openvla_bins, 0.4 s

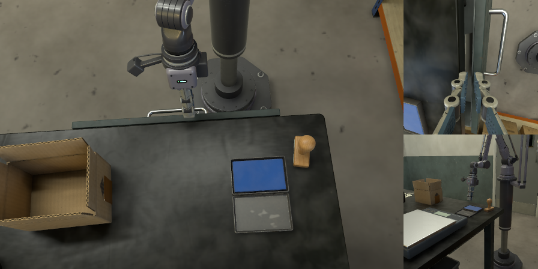R -28 -58 802, 7 57 82, -2 -82 58, 10. Camera 751, -6 -34 -94

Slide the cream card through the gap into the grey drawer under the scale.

124 102 86 129 128 128 144
